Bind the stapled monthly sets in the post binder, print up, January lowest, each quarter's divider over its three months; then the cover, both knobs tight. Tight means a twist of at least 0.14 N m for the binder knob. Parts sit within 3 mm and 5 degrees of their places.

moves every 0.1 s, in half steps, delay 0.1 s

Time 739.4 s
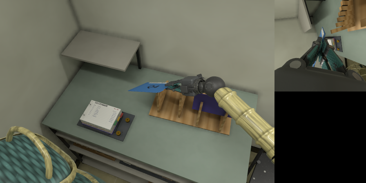C554 R514720414423544546513581443002e611690280

R396572486529480517500e491554540
R396574488527482516500e485560551
R399574491525484514500e480562558
R398572496524486512500e475568563
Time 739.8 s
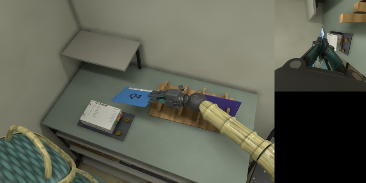C554 R492735412412525541509593464002e608702291

R397568502524488510500e468586562
R393568505522492508500e461608558
R398562510519494507500e454614553
R403558513519496505500
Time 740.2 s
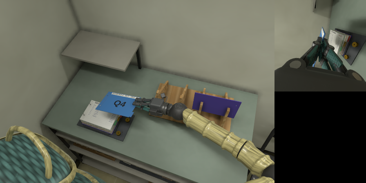C554 R469749413408512537505598481002e600723304

R409556514517498503500
R417554515513500502500
R429550513511502502500
R441550512511502502500
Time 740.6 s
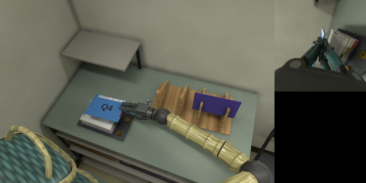C554 R449762417407505537503600493002e589741313

R455548510
R465544506504500499500
R478538504504500499500
R490532502
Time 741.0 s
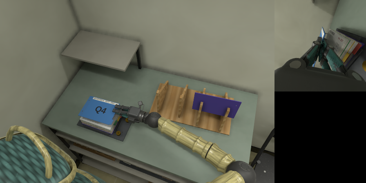C554 R441771418407503537503600498002e582752316

R496520501
hold
hold
hold
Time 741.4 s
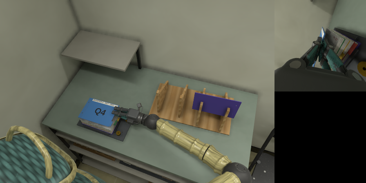C554 R440775419407503537503600498002e581754316

hold
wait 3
R502500500
hold
hold
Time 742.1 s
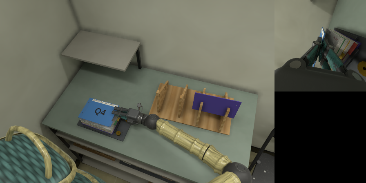C554 R441775419407503537503600498002e581754315

hold
R500504502
R500508502
R500510502
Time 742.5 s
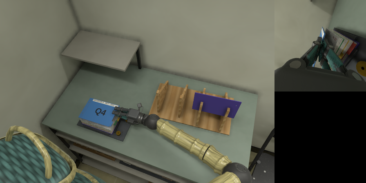C554 R441776419407503537502600498002e581755315

R500510502
R500510500
R498508500
R498504498499502494500
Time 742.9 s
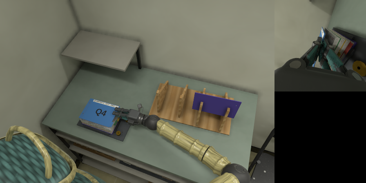C554 R441778419407503537502600498002e580756315

R498502498496502489500
hold
hold
hold
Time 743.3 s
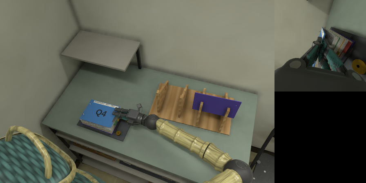C554 R440778419408508538507600496002e582751317

R500498500500500500500
hold
R500498500500500500510
R500500500500500500506
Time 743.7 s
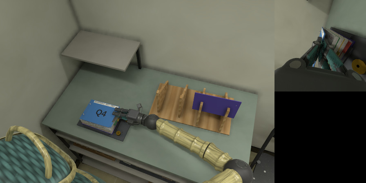C554 R441778419408509538508600496004e582750318

hold
hold
R502498498500500498500
R513496494496500489500
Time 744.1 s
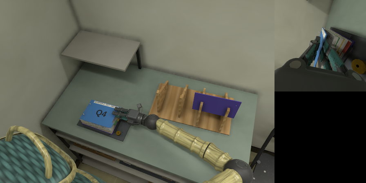C554 R441778419408510538509599495012e582749318

R527494489492500479500
R536488486490500475500e535374526
R544482482490500475500e534368518
R558464473492498489500e542400482
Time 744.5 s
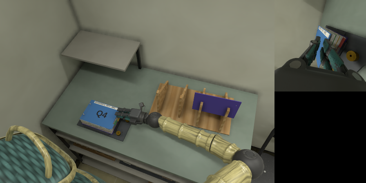C554 R448776416411527537524596489012e589725322

R577446462493498505500e553456432
R591446449494500513500e557494398
R600456444495500517500
R601466441493500517500
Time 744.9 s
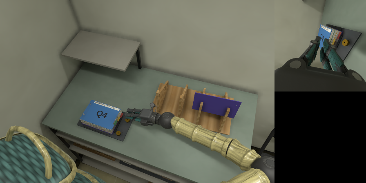C554 R470764404409521536516597484012e601720302

R601470441491500516500
R603470441490504512500
R605472439489506508500
R605468441487508504500e528460383
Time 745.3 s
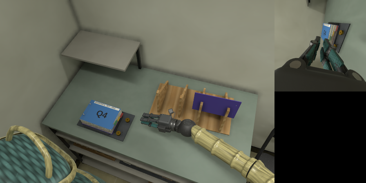C554 R493758390409517538508597476012e610716276

R602466443484510499500e523442388
R595464449480512491500e516430398
R585464454479512487500
R579466462479514485500
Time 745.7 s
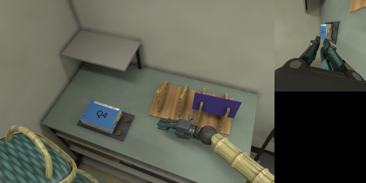C554 R513750379415529544511591461012e613702253

R568468470481514483500
R559468477480514481500
R555468480480514479500
R554468486480516477500
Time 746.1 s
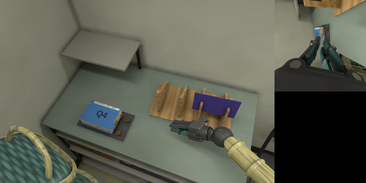C554 R525744374424545547517584448012e613691238

R551468489480518477500
R550466495477520476500e496478476
R551462503474524470500e497472494
R551458513472530466500e499454514
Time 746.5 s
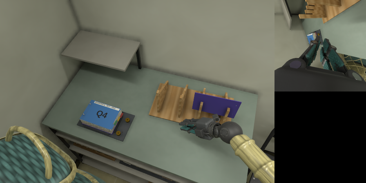C554 R538736373445569548522567429012e612685233

R547456524473532464500e498438537
R542458531473532464500e496430560
R535458536473532464500e494422578
R530460541473534464500
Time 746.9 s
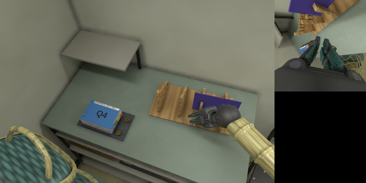C554 R547727379477588542518546413012e611670244

R524462546473534464500
R519462549473534464500
R515464550473534464500
R511464551474534466500e445404624
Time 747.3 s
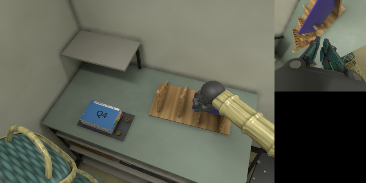C554 R551719389509596525503525403012e605649267

R507466552474534466500e435412627
R505466554474534466500e425418629
R501470553476534466500e419428626
R499474549476532468500e418444620
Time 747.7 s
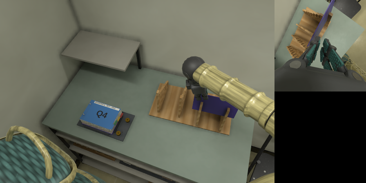C554 R553713399533594504484509402012e590632294

R497482543479528471500
R498490535482522477500
R498500525487516484500
R497504517492512489500
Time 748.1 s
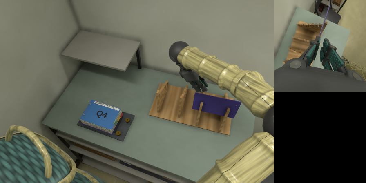C554 R553711407547587484468500405012e576625312

R497504509
hold
R500500500500500498500
hold
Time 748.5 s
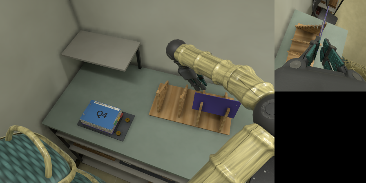C554 R552711408549585481465499406012e574625316

R498500500
hold
hold
R500502500
R498522500e509514503
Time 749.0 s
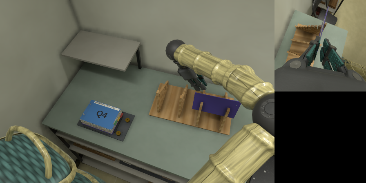C554 R552712408549585481465499406012e574625316

R496542499500500502500
R498552500
R498552500e504520513
R496550499e506522513
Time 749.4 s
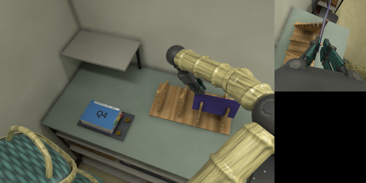C554 R552724408548585481465499406012e575630319

R498544498e506520511
R500526500
hold
hold
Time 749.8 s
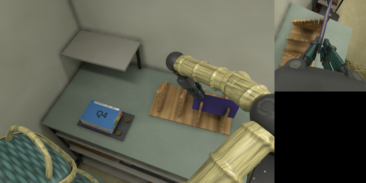C554 R552728408548585481465499406012e576632321

hold
R498500500500500500488
R500500500
hold
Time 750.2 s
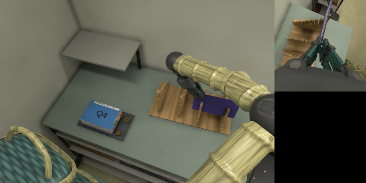C554 R552728408548585481465499406002e576632321

hold
hold
hold
R506474497503500504500
R511444496504500511500e521486458
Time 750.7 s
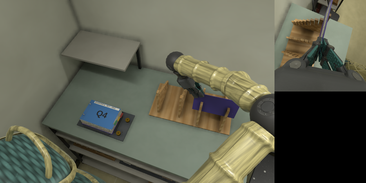C554 R553725408546587482465499406002e576631319

R517416493507500517500e530486440
R521402492508500521500e533486431
R516398497509500529500e536492429
R507404503513500538500e539504434
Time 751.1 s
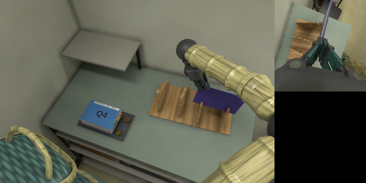C554 R556706406531594488466499406002e584629304

R509420503516500544500e543522435
R518436499516500546500e548536437
R533454494517500548500e551548434
R545466490517500548500e553556434
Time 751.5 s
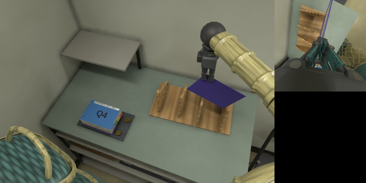C554 R560691406497600500466499406002e594636290

R551478487517500548500e550564436
R552486487517500548500e544566441
R554502486515502548500e541572446
R554514486517500548500e538574451
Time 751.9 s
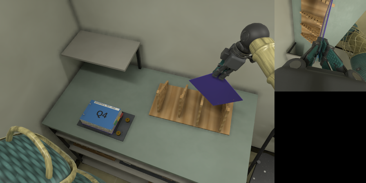C554 R572688403461591513466499406002e604651276

R554524486516500546500e532576454
R552528485516500544500
R546534484513500540500
R540540485513500536500
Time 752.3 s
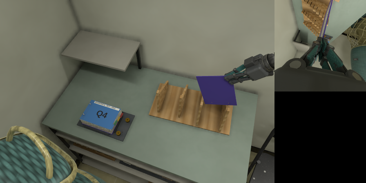C554 R585695399430568524467499406002e610666267

R534540488512500532500
R530538489509502527500
R519534491505500517500
R507528495504500509500
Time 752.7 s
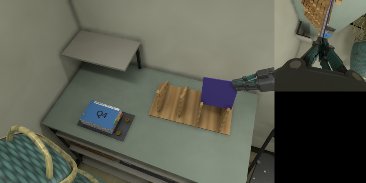C554 R591702397420553528467499406002e612675263

R498514500
R496508501
hold
hold
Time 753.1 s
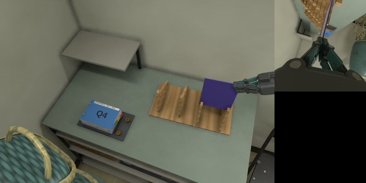C554 R591703397419551529467500406002e612676263

R500500500500500500500
hold
hold
hold
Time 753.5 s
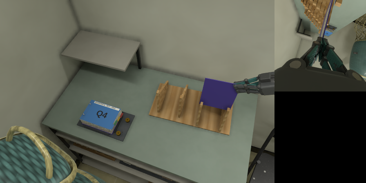C554 R591703397419550529467500406002e612676263

R498498500500500500500
hold
hold
hold
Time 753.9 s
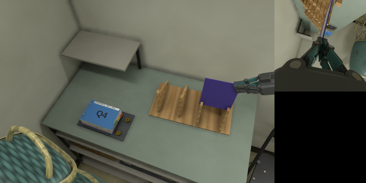C554 R592703397418550529467500406002e612676263

R496498501500500500510
R496498501500500500506
hold
hold
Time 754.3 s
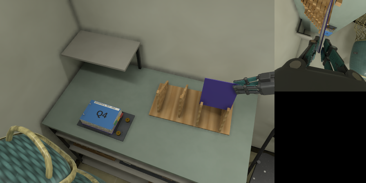C554 R591703397419550529467500406012e612676263

hold
R494502501496500491500
R491504504492500477500
R485500505488498466500
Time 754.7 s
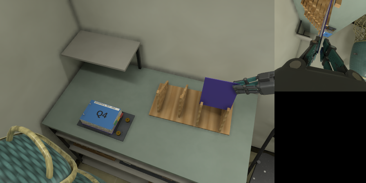C554 R590704398425560526467500406012e612674263

R481494507484498456500
R479490508483500450500e486446525
R479488508483500448500e483442529
R483490505481500449500e479438532
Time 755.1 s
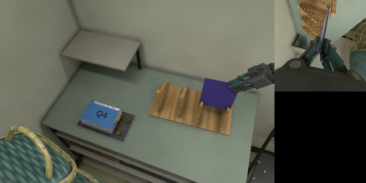C554 R587703399448583518467499406012e609663269

R483488507481500449500e474432537
R481490507483500448500e472436539
R481488505483500450500e471440542
R484490503484500458500
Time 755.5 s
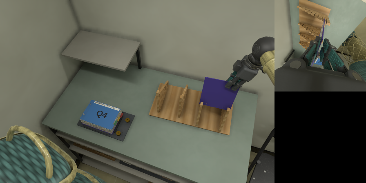C554 R583701400483598505466499406012e603649277

R489494504489500470500
R492496503493500481500
hold
hold
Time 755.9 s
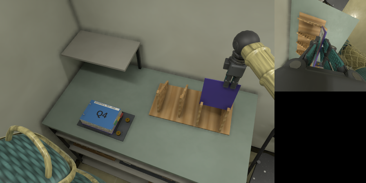C554 R582700401499600499466499406012e599643282

R500500500500500500488
hold
hold
hold
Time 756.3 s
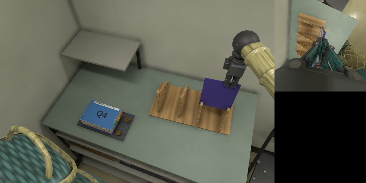C554 R582700401499600499466499406002e599643282

hold
hold
R498470498
R498438498e493484495
R497406494e489474494
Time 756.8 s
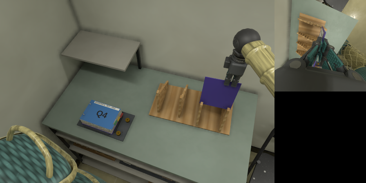C554 R582692400499600499466499406002e599641281

R494390491500498502500e484466493
R483390493505496505500e486468490
R467414498512490508500e494482487
R440466503521480517500e512510474
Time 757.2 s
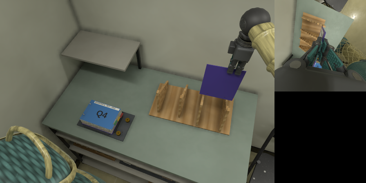C554 R576671399494600506472504404002e596635279

R414518505529474527500e530542464
R406544507534470531500e538562461
R403550505534468533500e536568465
R397554506534468533500e533570470
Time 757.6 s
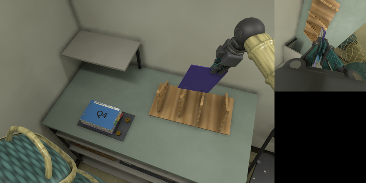C554 R559679400472593523489521403002e603645272

R396554508534468533500e529570479
R396558508534468531500e526572487
R396562508536470530500e523574494
R394566511536470532500e519574505
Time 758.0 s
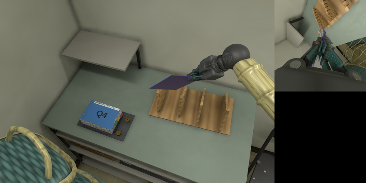C554 R533693403443574537505548412002e608660269

R394568511536468530500e515578518
R394574511535470528500
R397578512533472527500e505564538
R400582512533474525500e499544543
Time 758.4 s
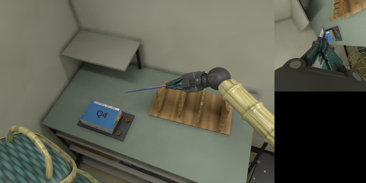C554 R514706406424553538511567427002e610675275

R402586511532476523500e495538552
R404588511532478519500e489544565
R405588513531480517500e485554574
R405588513531484515500e481560576
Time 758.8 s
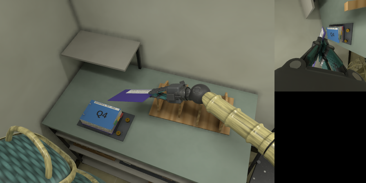C554 R490727409411530533510586450002e608684289

R403586513531488513500e477568575
R401584515530492509500e473572576
R401582515530494507500e467584575
R403574515530496507500e463602565
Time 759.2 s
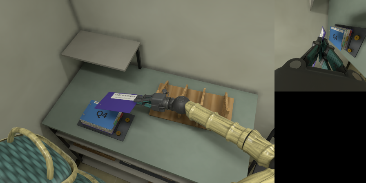C554 R472742413407518533507595469002e602699306

R403574515527498505500e460626552
R409572514523500504500e458630540
R419566514521502504500e457622530
R429562511519504503500
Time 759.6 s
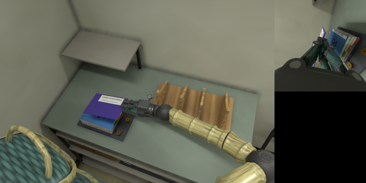C554 R451758417407508535504599489002e593724317

R439560509516504501500
R454558506513504502500
R466554502507502503500
R480544502504502501500
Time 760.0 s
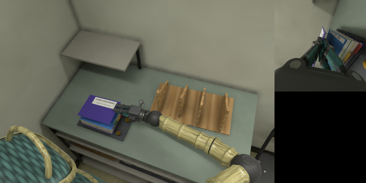C554 R443769418407504537503600496002e585742319

R488536500
R496520501
hold
R500500500
